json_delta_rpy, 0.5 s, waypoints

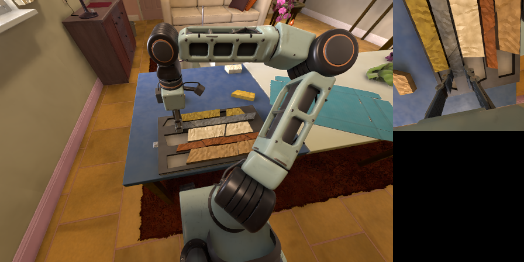R 327 133 849, 0 0 -100, -100 0 0, 32. Base. Camera -8 122 1252, 58 -10 -81, -18 -98 0

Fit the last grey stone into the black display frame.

{"arm": {"position": {"x": 0.0, "y": 0.0, "z": 0.4}, "rotation": {"roll": -0.1, "pitch": -0.4, "yaw": 0.3}, "grip": 0.34}, "base": {"forward": -0.2, "left": 0.3, "turn_left": 0.0}}
